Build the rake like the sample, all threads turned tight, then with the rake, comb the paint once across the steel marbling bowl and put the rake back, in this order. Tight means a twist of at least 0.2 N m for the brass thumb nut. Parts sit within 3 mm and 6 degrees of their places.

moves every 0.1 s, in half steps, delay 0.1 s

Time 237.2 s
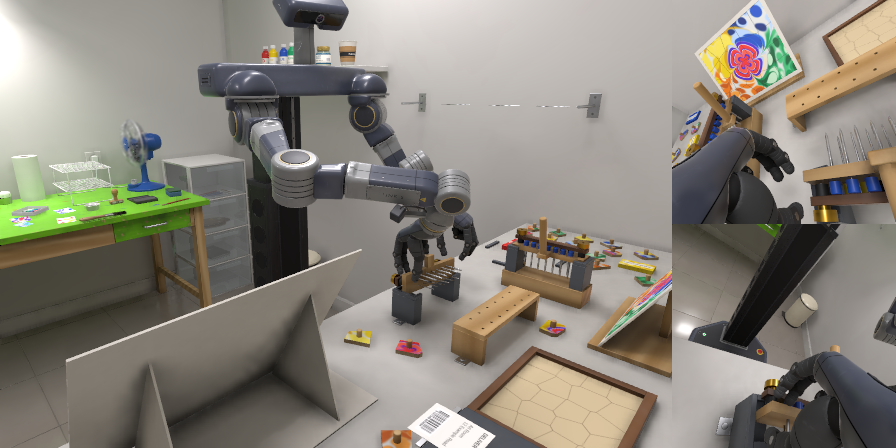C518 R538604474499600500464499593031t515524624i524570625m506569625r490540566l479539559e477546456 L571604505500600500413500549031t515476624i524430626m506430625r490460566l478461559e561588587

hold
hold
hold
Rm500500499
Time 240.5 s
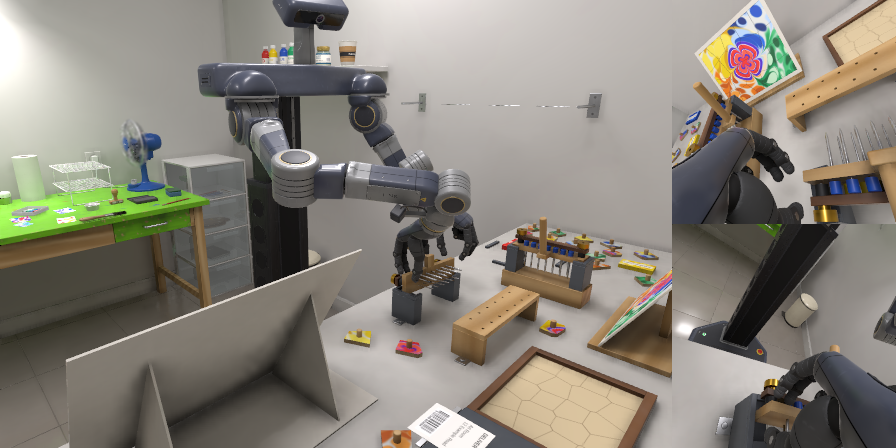C518 R538604474499600500464499593031t515524624i524570625m507570626r490540566l479539559e477546456 L571605505500600500413500549031t515476624i524430626m506430625r490460566l478461559e561588587

hold
hold
hold
hold
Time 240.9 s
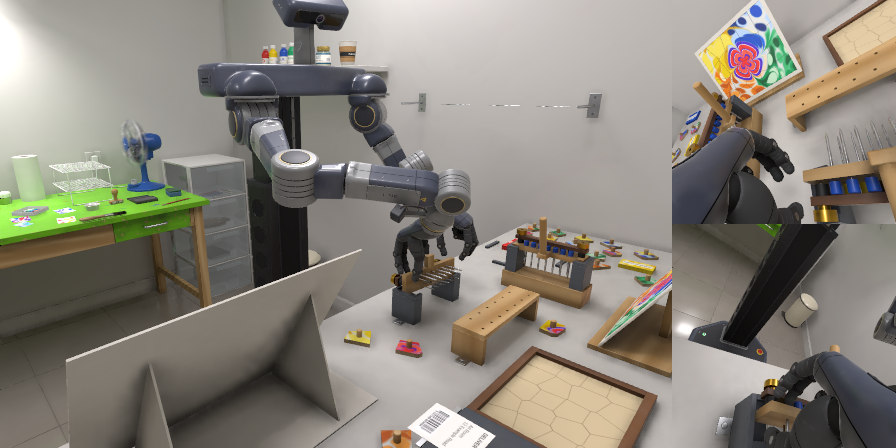C518 R538604474499600500464499593031t515524624i524570625m507570626r490540566l479539559e477546456 L571605505500600500413500549031t515476624i524430626m506430625r490460566l478461559e561588587

hold
hold
hold
hold
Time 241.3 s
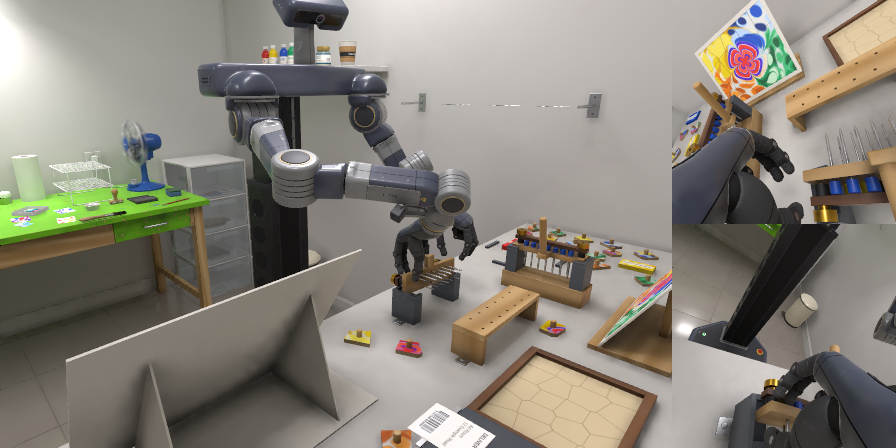C518 R538604474499600500464499593031t515524624i524570625m507570626r490540566l479539559e477546456 L571605505500600500413500549031t515476624i524430626m506430625r490460566l478461559e561588587

hold
hold
hold
hold
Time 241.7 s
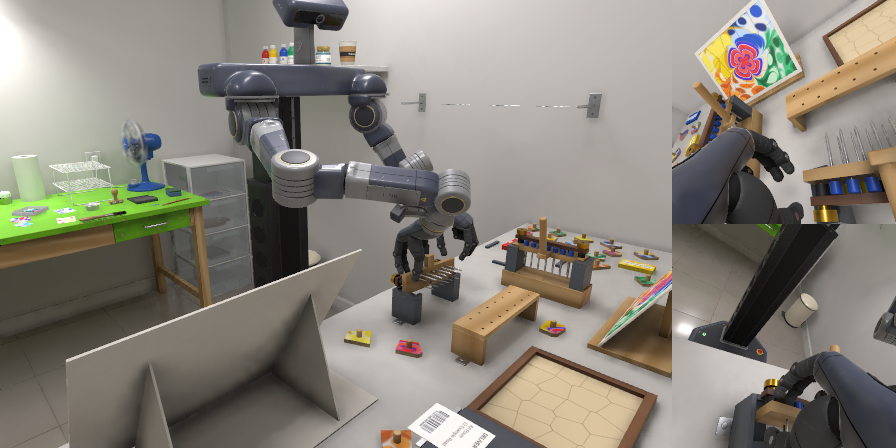C518 R538604474499600500464499593031t515524624i524570625m507570626r490540566l479539559e477546456 L571605505500600500413500549031t515476624i524430626m506430625r490460566l478461559e561588587

hold
hold
hold
hold
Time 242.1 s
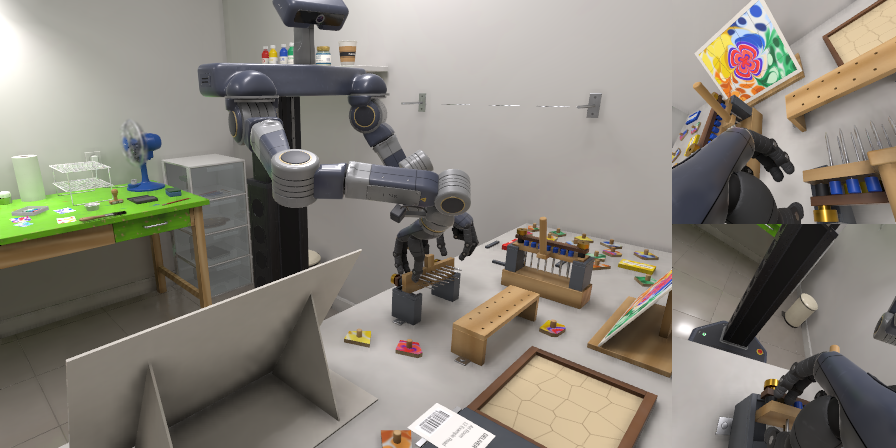C518 R538604474499600500464499593031t515524624i524570625m507570626r490540566l479539559e477546456 L571605505500600500413500549031t515476624i524430626m506430625r490460566l478461559e561588587

hold
hold
hold
hold
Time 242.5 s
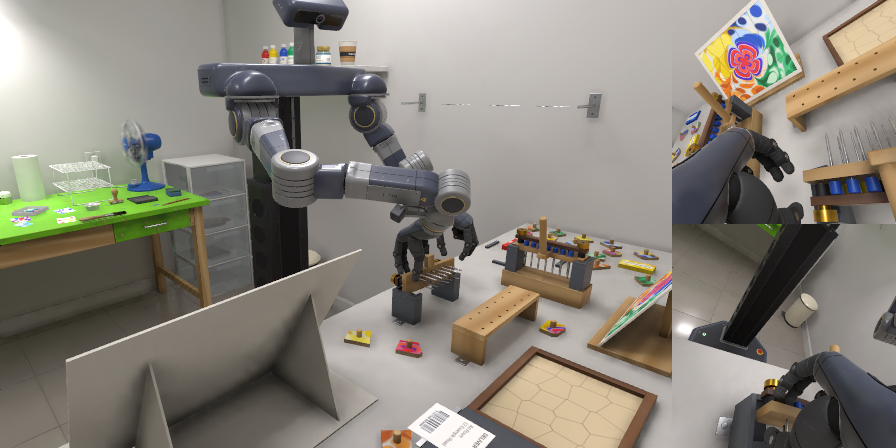C518 R538604474499600500464499593031t515524624i524570625m507570626r490540566l479539559e477546456 L571605505500600500413500549031t515476624i524430626m506430625r490460566l478461559e561588587

hold
hold
hold
hold
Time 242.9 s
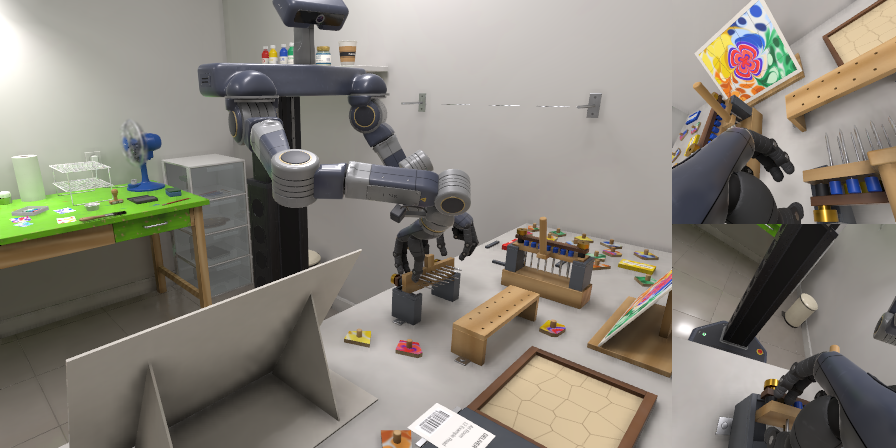C518 R538604474499600500464499593031t515524624i524570625m507570626r490540566l479539559e477546456 L571605505500600500413500549031t515476624i524430626m506430625r490460566l478461559e561588587

hold
hold
hold
hold
